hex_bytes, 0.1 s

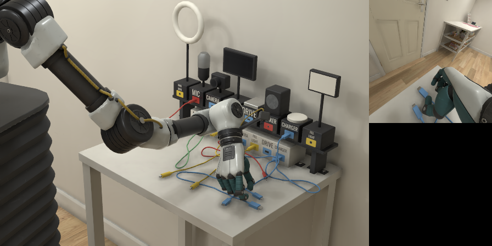R 170 780 1292, 39 91 -14, -34 0 -94, 17, tips 17 24 107, 17 69 108, 6 44 74, -10 40 66, -21 39 59. Base. Camera 809, 0 41 91, 100 -1 0

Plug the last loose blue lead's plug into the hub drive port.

80C80F82B7D07FE86DD6080481D7F08027E77F3800800800800800800800800800800800800
